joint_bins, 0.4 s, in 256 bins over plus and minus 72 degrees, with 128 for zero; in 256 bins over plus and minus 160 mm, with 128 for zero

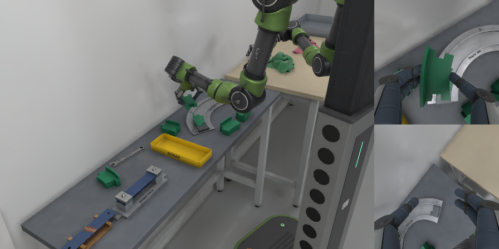R joints 30 2 102 65 -80 80, 580 -327 203, 59 13 -80, -35 -85 -40, 70, tips 0 -44 146, 12 43 146, -12 43 146. L joints 8 6 94 48 -100 60, 553 173 131, 37 -18 -91, -38 -92 3, 47, tips 0 32 145, 12 -32 147, -12 -32 147. Torso joints 789. Base. Camera -567 1112 880, 66 -55 -52, -65 -76 -3

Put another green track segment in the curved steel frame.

128 128 128 128 128 128 142 128 128 128 128 128 128 128 128 128 113 141 103 116 124 98 65 128 128 128 128 128 128 128 128 128 128 128 128 128
